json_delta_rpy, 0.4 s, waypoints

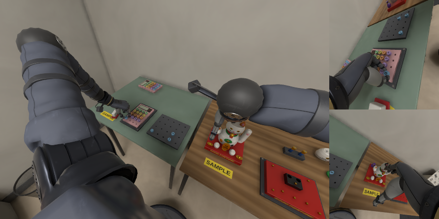R 433 85 270, 0 0 -100, 100 0 0, 96, tips 15 -12 123, 21 106 124, 4 106 125, -13 107 122, -28 104 102. L 324 586 43, 2 -1 -100, -84 54 -2, 5, tips 15 -32 124, 16 -59 126, 6 -45 62, -10 -43 56, -22 -42 51. Base. Camera 111 56 600, 53 49 -69, 67 -74 0

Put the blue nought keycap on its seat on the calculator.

{"right": {"position": {"x": -0.4, "y": -0.3, "z": 0.3}}, "left": {"position": {"x": 1.5, "y": -1.1, "z": -5.6}, "rotation": {"roll": 0.0, "pitch": 0.0, "yaw": 1.4}, "grip": 0.00, "thumb": {"thumb_x": 1.4, "thumb_y": -15.2, "thumb_z": -4.7}, "index": {"index_x": 2.1, "index_y": 14.9, "index_z": -5.2}, "middle": {"middle_x": -0.1, "middle_y": 0.0, "middle_z": 0.0}, "ring": {"ring_x": -0.3, "ring_y": 0.6, "ring_z": 0.1}, "little": {"little_x": 0.4, "little_y": 0.1, "little_z": 0.3}}}
